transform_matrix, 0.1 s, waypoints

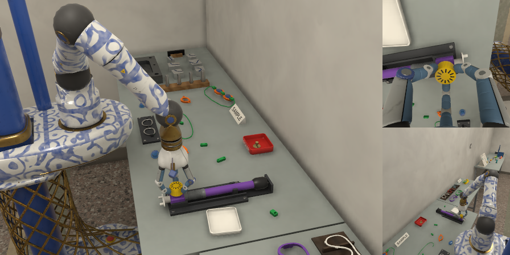R 281 -322 69, 0 0 -100, -68 73 0, 35, tips 0 -27 145, 21 12 145, -22 12 145. Base. Camera 47 -1231 819, 27 82 -50, 94 -33 -5
matrix: -0.733 -0.681 0.004 0.281 -0.681 0.733 0.004 -0.322 -0.006 0.000 -1.000 0.069; gripper: 0.035; thumb: 0.000 -0.027 0.145; index: 0.021 0.012 0.145; middle: -0.022 0.012 0.145
base: 0.000 0.000 0.000

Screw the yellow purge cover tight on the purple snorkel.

matrix: -0.887 -0.463 0.000 0.280 -0.463 0.887 0.008 -0.323 -0.004 0.007 -1.000 0.067; gripper: 0.020; thumb: 0.000 -0.004 0.134; index: -0.007 -0.004 0.127; middle: 0.007 -0.005 0.127
